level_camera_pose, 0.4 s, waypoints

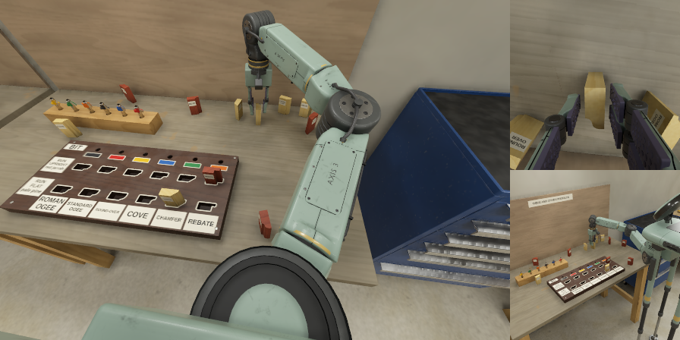R 12 407 619, 1 100 0, -100 1 1, 33. Base. Head 9 52. Camera 470, 0 78 62, 100 0 0
R503602405501600500400501501033 B500500500 E500500

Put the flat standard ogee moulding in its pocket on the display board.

R503603405501600500400501501000
